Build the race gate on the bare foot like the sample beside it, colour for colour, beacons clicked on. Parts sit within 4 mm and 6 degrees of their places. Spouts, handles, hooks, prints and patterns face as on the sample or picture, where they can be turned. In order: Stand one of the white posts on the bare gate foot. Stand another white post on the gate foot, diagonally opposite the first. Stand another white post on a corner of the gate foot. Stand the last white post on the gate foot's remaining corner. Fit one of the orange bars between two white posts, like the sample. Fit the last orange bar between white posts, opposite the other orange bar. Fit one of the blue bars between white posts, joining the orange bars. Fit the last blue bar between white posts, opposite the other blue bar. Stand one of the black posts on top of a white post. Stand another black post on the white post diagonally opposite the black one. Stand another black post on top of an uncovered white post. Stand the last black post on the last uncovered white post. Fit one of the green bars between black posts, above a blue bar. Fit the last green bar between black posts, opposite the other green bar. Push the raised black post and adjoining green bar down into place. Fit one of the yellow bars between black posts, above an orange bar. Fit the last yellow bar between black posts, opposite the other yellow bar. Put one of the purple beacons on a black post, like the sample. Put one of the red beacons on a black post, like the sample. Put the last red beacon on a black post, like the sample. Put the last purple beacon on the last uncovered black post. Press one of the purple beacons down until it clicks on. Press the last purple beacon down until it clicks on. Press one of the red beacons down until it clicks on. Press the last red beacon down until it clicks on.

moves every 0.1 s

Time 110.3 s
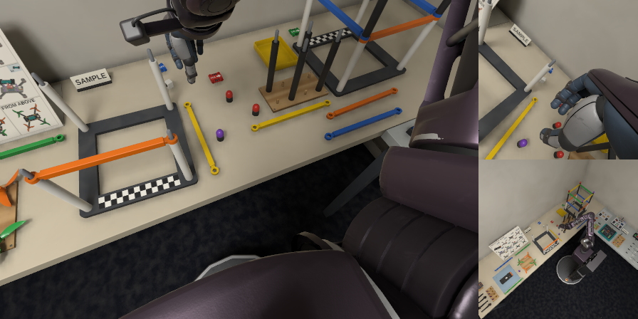C560 R479566334497600499455500589027t513519604i518559605m503559605r489559602l477561592e555507316 E477560

R553503524e558526489
R553502524e555527484
R553501524e551528481
R554501524e548530478
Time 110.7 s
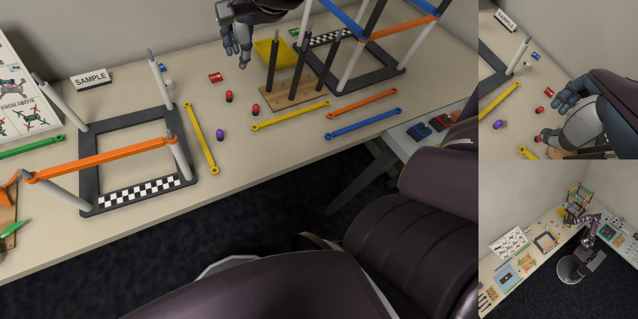C560 R498567342497600499454500589027t513519604i518559605m503559605r489559602l477561592e576518311 E477560

R554500524501501499500e543529476
R554499523
R554497523
R554496522500501499500
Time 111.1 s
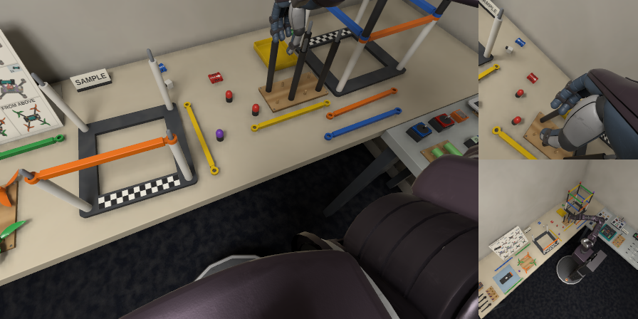C560 R519567352498600499455499589027t513519604i518559605m503559605r489559602l477561592e591530301 E477560

R555494521
R554494520501502498500
R555494520
R556495520
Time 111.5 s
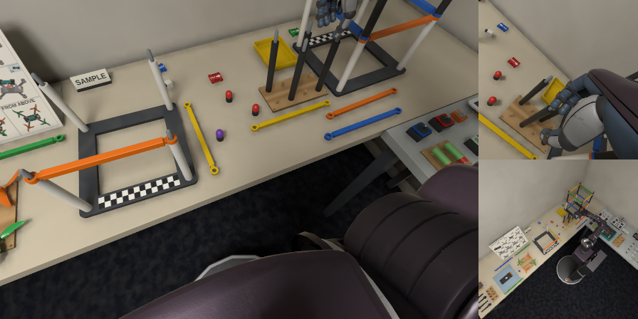C560 R544565361499600500457500590027t513519604i518559605m503559605r489559602l477561592e598539294 E477560

R556495519500501499500
R556496518
R556496517
R555499516
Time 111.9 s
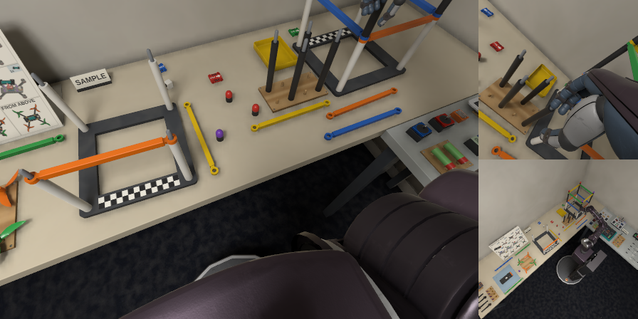C560 R567563368499600500458500591027t513519604i518559605m503559605r489559602l477561592e601544290 E477560

R554504516501501499500
R549516515
R543530515
R533543513
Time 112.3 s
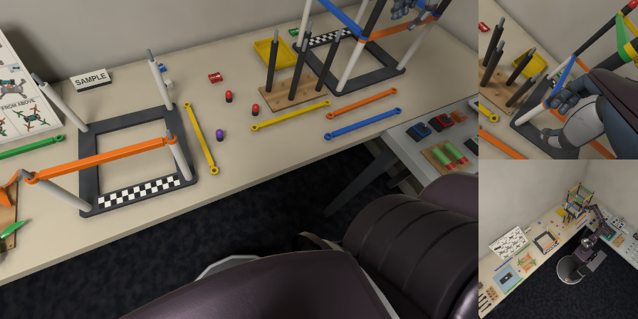C560 R586571374499600500458499591027t513519604i518559605m503559605r489559602l477561592e601545290 E477560

R525551512
R517555509
R511556508
R508558507
